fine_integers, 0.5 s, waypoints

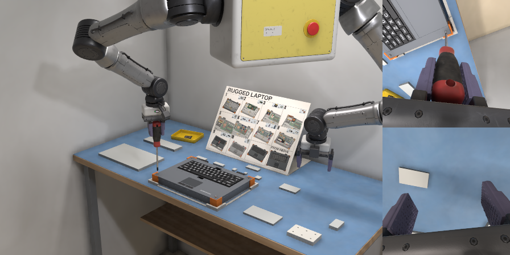R 172 -282 120, 14 -11 -98, -62 -79 0, 94. L 451 224 211, 0 0 -100, 6 100 0, 31. Base. Camera -1161 608 829, 89 -29 -34, -31 -95 -1
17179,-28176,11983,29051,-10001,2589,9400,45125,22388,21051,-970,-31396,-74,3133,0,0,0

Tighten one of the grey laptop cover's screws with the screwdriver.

17171,-28177,11978,29052,-9969,2573,9400,45177,22189,21262,17069,-26412,-53,2222,16,0,0
